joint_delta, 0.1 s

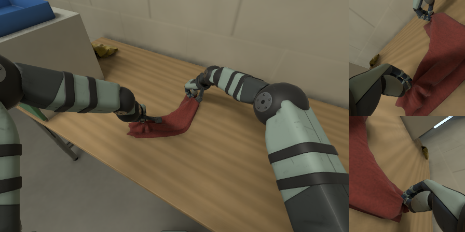R joints 108 1 22 49 1 -26 -53, 709 -85 42, 14 -14 -98, 68 73 -1, 0, tips 10 45 100, 18 47 105, 4 50 106, -10 43 102. L joints 127 14 37 105 41 13 -1, 557 126 42, 1 0 -100, -100 -6 -1, 0, tips 11 -42 101, 17 -49 106, 1 -48 105, -11 -42 102. Torso joints 634. Base. Head 0 49. Camera 134 0 564, 66 0 -75, 0 -100 0

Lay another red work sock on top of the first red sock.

R473484497461502496500500t507522486i498481490m501487494r500500500 L485501491485487506487500t507475484i499524488m503512494r500500500
